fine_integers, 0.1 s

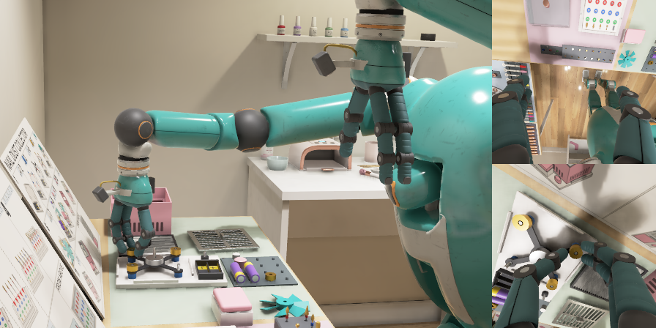R 630 -190 42, 0 -1 -100, 50 -86 1, 19, tips 0 -18 145, 12 18 146, -12 18 147. L 383 302 318, 0 0 -100, 0 -100 0, 126, tips 0 75 145, 12 -74 147, -12 -74 147. Base. Camera 746 1070 481, -25 -95 -21, -97 25 4
62991,-19039,4242,30257,8189,-96,1910,0,-1792,14549,1152,1816,14616,-1151,1841,14667,38328,30193,31817,31375,2,-4,12610,0,7514,14544,1152,-7405,14655,-1152,-7405,14655,0,0,0

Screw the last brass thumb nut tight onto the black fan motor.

62991,-19039,4642,30258,8188,-98,2081,0,-1961,14546,1151,1937,14614,-1151,1887,14663,38332,30197,31826,31375,1,-1,12610,0,7514,14544,1152,-7405,14655,-1151,-7405,14655,1,-12,0
